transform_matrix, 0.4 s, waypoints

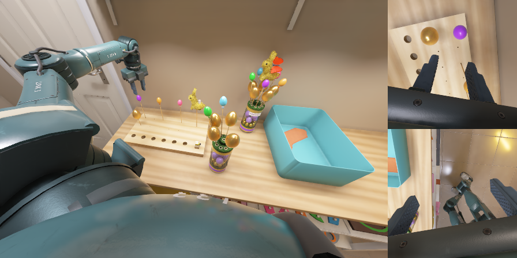R 409 -378 485, -1 0 -100, -70 -72 1, 110. L 419 655 253, 0 14 -99, 100 3 1, 42. Base. Head 37 46. Camera 93 49 601, 56 42 -72, 60 -80 0
right matrix: 0.716 -0.698 -0.006 0.409 -0.698 -0.716 -0.003 -0.378 -0.002 0.006 -1.000 0.485; gripper: 0.110
left matrix: -0.026 1.000 0.002 0.419 0.990 0.025 0.142 0.655 0.142 0.005 -0.990 0.253; gripper: 0.042
base: 0.000 0.000 0.000
head: 0.647 0.801

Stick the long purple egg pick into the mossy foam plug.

right matrix: 0.716 -0.698 -0.007 0.409 -0.698 -0.716 -0.003 -0.377 -0.003 0.006 -1.000 0.484
left matrix: -0.037 0.999 -0.007 0.424 0.988 0.038 0.149 0.698 0.149 -0.001 -0.989 0.213
